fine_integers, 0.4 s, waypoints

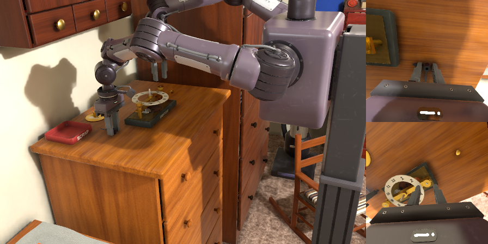R 597 -130 126, 0 0 -100, -35 -94 0, 34. L 630 149 15, 0 0 -100, -7 100 0, 27. Base. Camera -125 1020 574, 43 -79 -43, -89 -46 -4
59700,-12990,12627,-30911,5541,49,3356,63045,14907,1522,1109,-31379,-28,2661,0,0,0

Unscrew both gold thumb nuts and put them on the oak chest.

59692,-12984,12352,-30901,5538,58,3356,63047,14868,1975,1108,-31389,-29,3410,3,11,0
